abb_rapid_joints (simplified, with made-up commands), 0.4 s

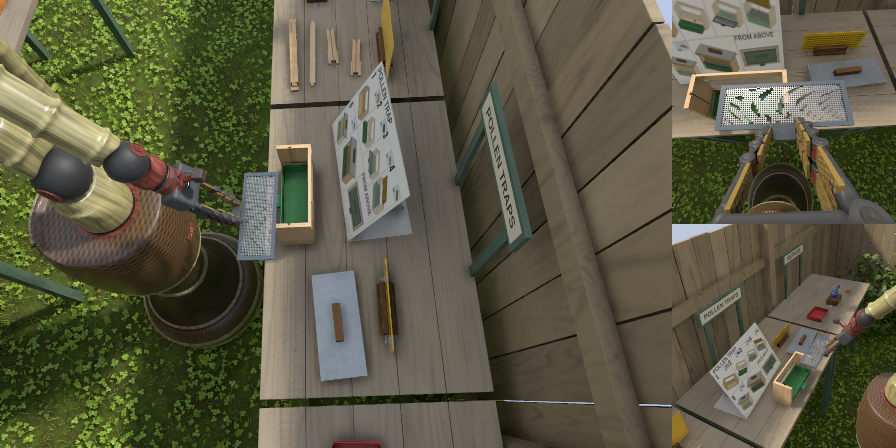R joints 13 -17 12 148 54 9 114, 410 -54 1072, 53 0 -85, 1 -100 1, 39. Torso joints 245. Base. Camera 706 -480 1990, -4 39 -92, 100 0 -4
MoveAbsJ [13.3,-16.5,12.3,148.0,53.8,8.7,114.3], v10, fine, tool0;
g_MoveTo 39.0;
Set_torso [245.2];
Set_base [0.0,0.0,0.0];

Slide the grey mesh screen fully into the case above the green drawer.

MoveAbsJ [-4.5,-26.0,29.7,147.8,39.9,-3.2,142.6], v300, fine, tool0;
g_MoveTo 0.0;
Set_torso [242.5];
Set_base [0.1,0.0,0.0];
